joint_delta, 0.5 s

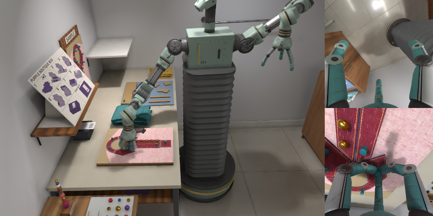R joints 21 38 1 78 74 -124 47, 451 -519 43, 3 -8 -100, 97 -23 5, 7, tips 0 -14 131, 10 5 131, -9 4 132. L joints -4 127 24 125 -80 99 -79, 308 330 481, 0 0 -100, 0 -100 0, 142, tips 0 82 147, 71 -41 147, -71 -41 147. Torso joints 480. Base. Camera 1600 -279 1073, -84 -2 -55, 1 100 -5

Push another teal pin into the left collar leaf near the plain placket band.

R498496497490486520487493t501511491i486491487m507493495 L499500500500500500500500 B500500500
